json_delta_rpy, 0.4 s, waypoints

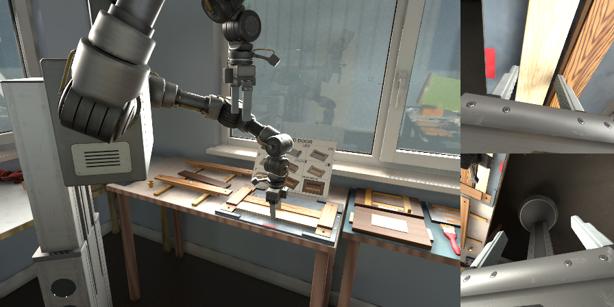R 378 -80 477, 0 0 -100, 0 -100 0, 110. L 590 135 37, 8 10 -99, 63 76 13, 62. Base. Camera 192 -791 593, 21 93 -30, 98 -22 0

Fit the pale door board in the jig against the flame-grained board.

{"right": {"position": {"x": 0.6, "y": 1.0, "z": -0.2}}, "left": {"position": {"x": 8.0, "y": 10.9, "z": 4.3}, "rotation": {"roll": 0.0, "pitch": 0.2, "yaw": 0.1}}, "base": {"forward": -0.1, "left": 0.0, "turn_left": 0.0}}
